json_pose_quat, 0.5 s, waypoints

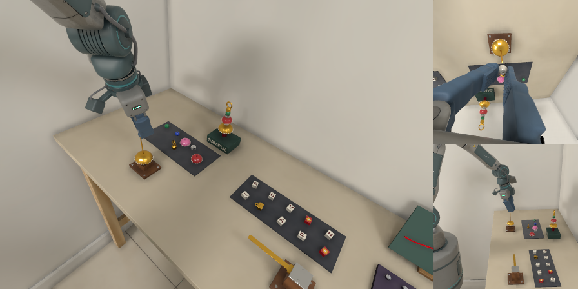R 505 171 139, 26 5 -96, 44 88 16, 15. Camera 192 -191 503, 67 32 -66, 51 -86 10
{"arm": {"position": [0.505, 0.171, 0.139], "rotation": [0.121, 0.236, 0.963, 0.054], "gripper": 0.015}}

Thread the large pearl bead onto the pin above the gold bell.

{"arm": {"position": [0.502, 0.174, 0.139], "rotation": [0.116, 0.231, 0.964, 0.056], "gripper": 0.011}}
